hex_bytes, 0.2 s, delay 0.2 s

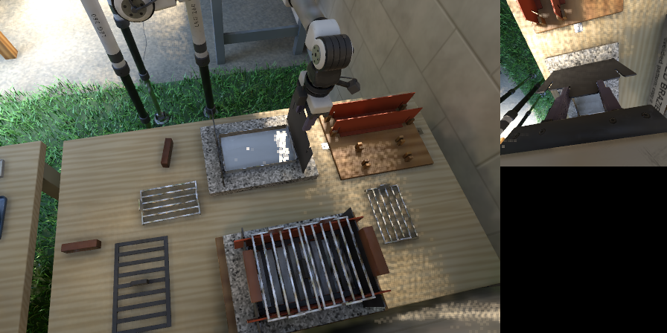R 163 658 462, -6 100 -1, 21 0 -98, 50. Base. Camera 824, 3 90 43, 100 -3 0

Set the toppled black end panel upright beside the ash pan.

8047FF8398037EE7F9A2F800800800
